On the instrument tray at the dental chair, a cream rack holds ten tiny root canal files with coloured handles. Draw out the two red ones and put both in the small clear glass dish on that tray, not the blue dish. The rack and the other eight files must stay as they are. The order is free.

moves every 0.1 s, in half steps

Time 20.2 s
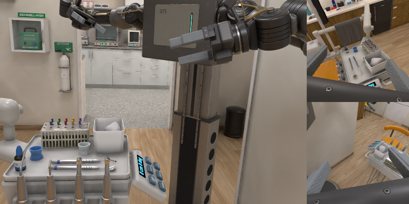C515 R440503541568535436444468423110e398494651 L513515419406530515526540588110e630511442

L500500500500500500460
L489504505501498497460
L472512512503494492460
L447522523508488483460
L423532533511482476460
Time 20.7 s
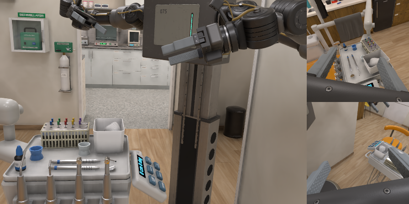C515 R440502541568535436444468423110e398494651 L506518422407536511524535591070e626512440

R498500501 L408538539512478473460
L402540541514476470460
L401540542514476470463
L402540541513476469500
L404542541513476469500
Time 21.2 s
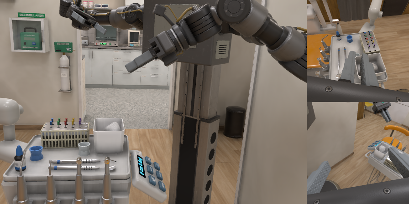C515 R440503541568535436444468423110e398494651 L482528432418558499512519597011e597515431

L404542541514476470500e353466482
L402544539514476470500e360444488
L403546539514476470500e361420496
L408554535515476468500e362420508
L413560530513476469500e366430522
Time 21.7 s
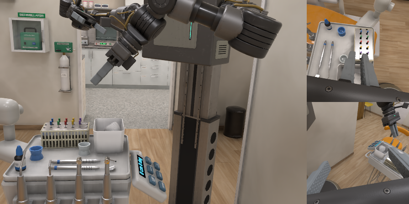C515 R440502541568535436444468423110e398494651 L458540441437577493495506600011e561501429

L422570522514476470500e375450533
L435580510514476472500e385480542
L452574501510482478500e416506538
L471560497e452518525
L486538497
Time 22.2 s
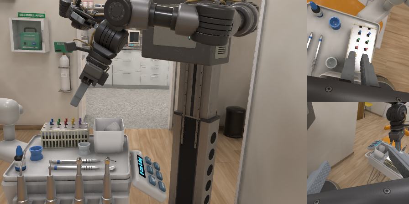C515 R439503541568535436444468423110e398494651 L445557443453588491482501598011e537497437

hold
hold
hold
hold
hold
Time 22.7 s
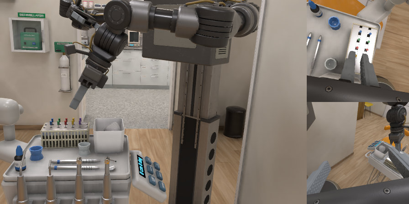C515 R440503541568535436444468423110e398494651 L444558443452587491482500598011e537498437

L500504500
L492516497
L483530496502498499500
L476540495
L476542495
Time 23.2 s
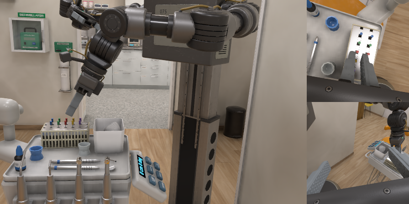C515 R440503541568535436444468423110e398494651 L441564442453588491481499598011e534500439

L483534496
L493528499
L497520499
L497518499
hold
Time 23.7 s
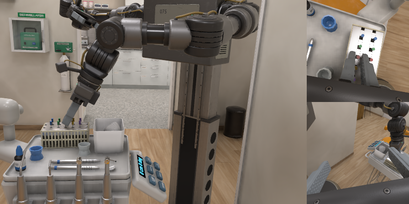C515 R440502541568535436444468423110e398494651 L439570442453588491481500598011e532504441

L498504501
hold
L501500502501500502489
hold
L502500499
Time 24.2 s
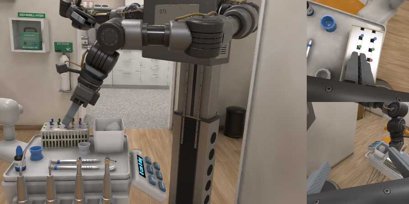C515 R440503541568535436444468423110e398494651 L439570442452587491481499598003e532505441

hold
hold
hold
L500488500
L500476500
L500462500
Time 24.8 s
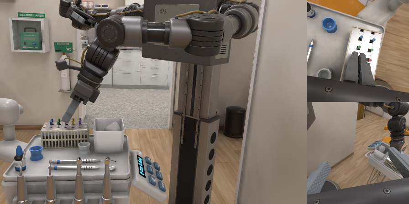C515 R440503541568535436444468423110e398494651 L439567442452587491481499598002e532503441

L504454498499500498500
L521448487500500494500
L540452472502500488500
L562474456503500481500
L574506449504500479500e522470484
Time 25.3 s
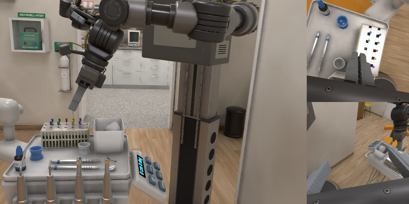C515 R440503541568535436444468423110e398494651 L447558436460591492481500598002e535495438

L569540453503500477500e518484490
L553560462502500480500e506500498
L530560479502500484500
L515546489502500488500
L505524496
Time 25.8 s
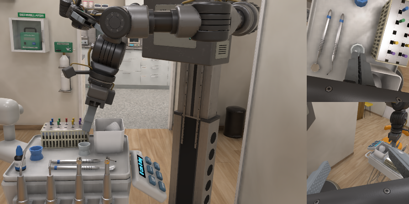C515 R440503541568535436444468423110e398494651 L457570429473596495481500598002e536495438

hold
L502500499
hold
hold
L490510498
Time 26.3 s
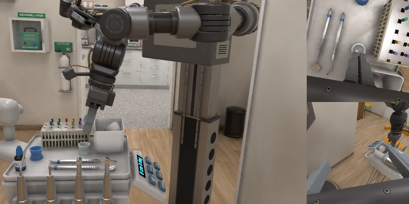C515 R440503541568535436444468423110e398494651 L457570429473596494481501598002e535495438

L484520498
L485526500
L491524499501500502500
L497520499
L502514499500500500510
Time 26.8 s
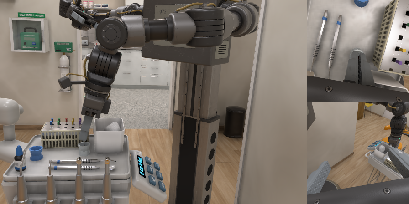C515 R440503541568535436444468423110e398494651 L455576429473596495481500598002e532499440

L502508499500500500509
hold
hold
hold
hold
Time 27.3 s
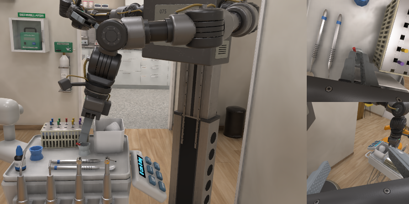C515 R440503541568535436444468423110e398494651 L455577428473596495481500598011e532499440

L503484501
L499464503
L493440509498500505500
L487428521498500512500
L475438543496500517500
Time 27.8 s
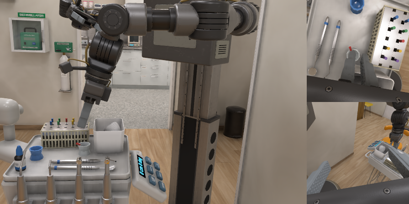C515 R440503541568535436444468423110e398494651 L453565431468595494481500598011e534494438

L462458564498500520500
L455482573496500521500
L456494571498498520500
L465500556497500514500
L477500538498500510500
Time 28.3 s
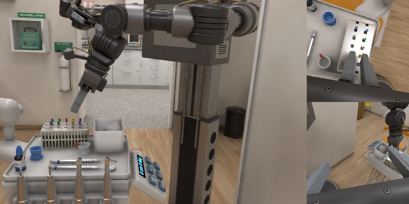C515 R440503541568535436444468423110e398494651 L443561447454588491480500598011e534497439

L488500518
hold
L500500500501500502500
hold
hold
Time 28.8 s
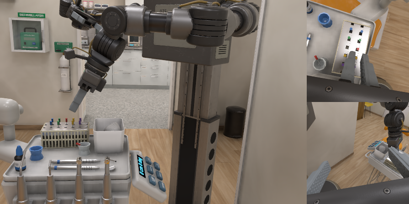C515 R440503541568535436444468423110e398494651 L442562448452587491480500598011e534498439

L490508498
L481518495500502500500
L479526496
L486528497
L493526499
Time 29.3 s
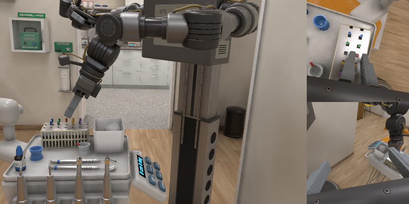C515 R440503541568535436444468423110e398494651 L438567448452588491481500598011e531500441

L496520500
L497516499
L497514499
L497510499
hold
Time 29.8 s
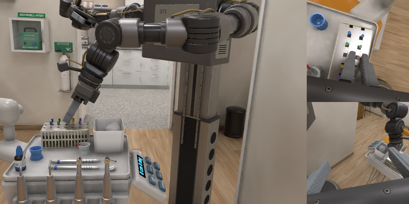C515 R440503541568535436444468423110e398494651 L438570448452587491481500598011e530502442

hold
L502500499500500500489
hold
hold
hold
hold
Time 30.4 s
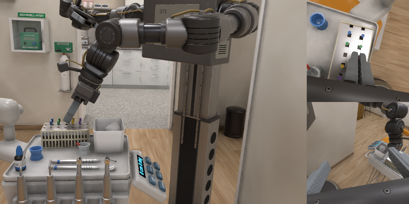C515 R440503541568535436444468423110e398494651 L438570447452587491481500598002e530503442

hold
L500488500
L500474500
L500458500
L504450498
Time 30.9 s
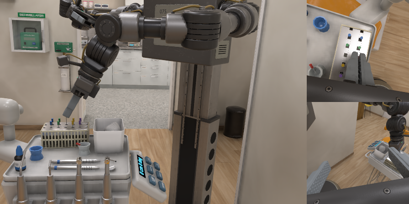C515 R440503541568535436444468423110e398494651 L438565447452587491481500598002e530500441

L523446482501500493500
L545456462503500488500
L564478440504500483500
L574508434504500479500
L569540438504500479500
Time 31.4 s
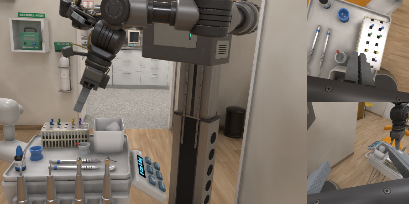C515 R440503541568535436444468423110e398494651 L451559436463593493481500598002e535492438

L553558451505500481500
L533560471502500484500
L515548485502500488500
L505526496500500494500
hold
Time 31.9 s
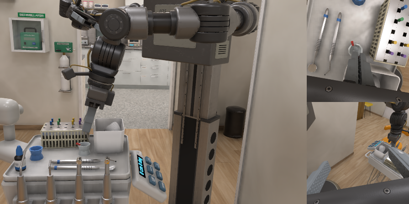C515 R439503541568535436444468423110e398494651 L457570430473596495481500598002e535496438

L502500499
hold
hold
L491510499
L484520498
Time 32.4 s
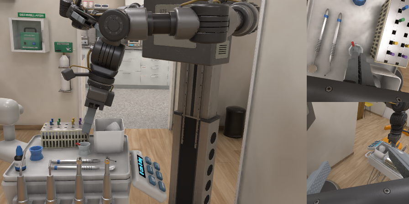C515 R440503541568535436444468423110e398494651 L456572430473596495481500598002e535496438

L487526499500498500500
L493524499
L499520498
L502514499501500502510
L502508499500500500509
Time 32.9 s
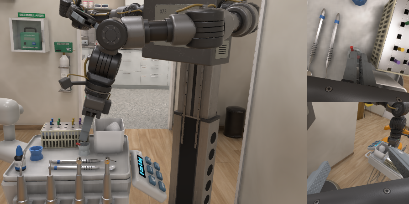C515 R440503541568535436444468423110e398494651 L455577430473596495480500598012e532499440

L500504500500500500500
hold
hold
hold
hold
L502482499
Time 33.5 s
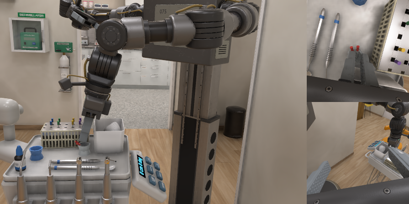C515 R440503541568535436444468423110e398494651 L454577430473596495480500598011e532500440

L503462501
L503438501500500504500
L510422502498500510500
L525412502497500512500
L537410506497502514540e572450465
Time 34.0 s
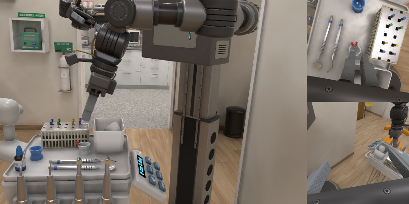C515 R439503541568535436444468423110e398494651 L457560430467594493480500598011e539492436

L547420508497502514540e577452465
Re500500500 L548432510498500512540e573464471
L538448508499500509540e555476481
L526466504500500506540e543478488
Re500500500 L512482502502500504540e522480495
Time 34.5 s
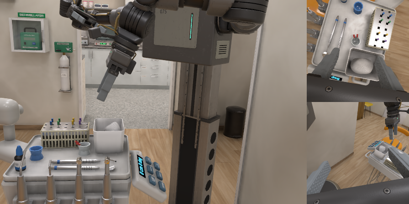C515 R440503541568535436444468423110e398494651 L466546432458590492481500598075e554483430

L505496502500500500540e510490498
L500498500500500500527e502496499
Le500500500
hold
hold
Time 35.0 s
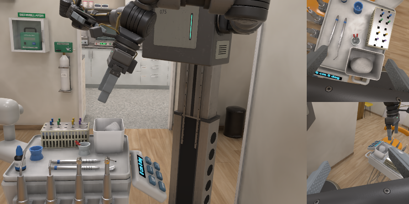C515 R440503541568535436444468423110e398494651 L467546432458590492481500598110e555482430

hold
hold
hold
hold
hold
